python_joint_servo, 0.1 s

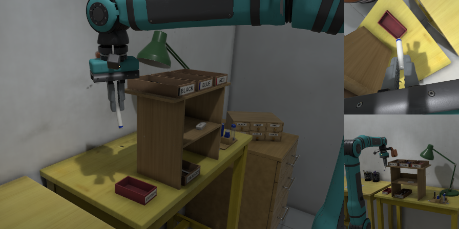R joints -58 -8 102 -6 84 42, 357 432 262, 10 -4 -99, -28 96 -7, 10. Camera -338 393 451, 95 -14 -29, -14 -99 4
arm.servo_j([-1.018, -0.133, 1.785, -0.111, 1.466, 0.736])
arm.gripper.move(0.010)

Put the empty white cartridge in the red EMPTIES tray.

arm.servo_j([-1.034, -0.157, 1.905, -0.135, 1.402, 0.350])
arm.gripper.move(0.007)
